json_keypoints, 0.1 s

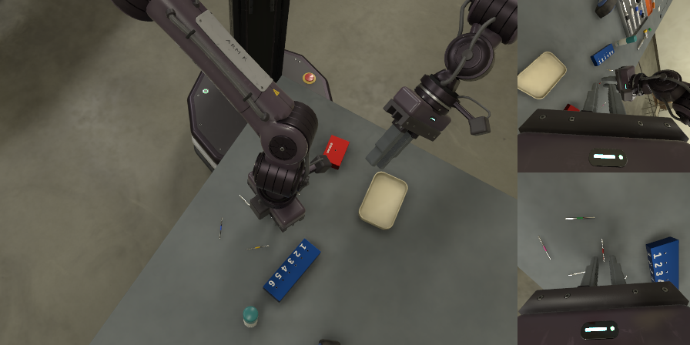R 597 -84 19, 0 0 -100, 90 43 0, 18. L 577 91 174, 42 -64 -64, 0 -71 70, 16. Camera 884 -172 933, -38 7 -92, 15 99 2
{"right": {"points": [597.0, -83.6, 139.5, 579.6, -91.9, 19.5, 614.2, -75.6, 19.4]}, "left": {"points": [526.1, 167.3, 251.0, 577.1, 78.3, 186.3, 576.9, 103.7, 161.0]}}

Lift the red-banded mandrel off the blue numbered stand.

{"right": {"points": [597.1, -84.2, 134.7, 579.7, -92.6, 14.7, 614.3, -76.3, 14.7]}, "left": {"points": [526.0, 167.4, 251.0, 577.0, 78.3, 186.2, 576.9, 103.8, 161.0]}}
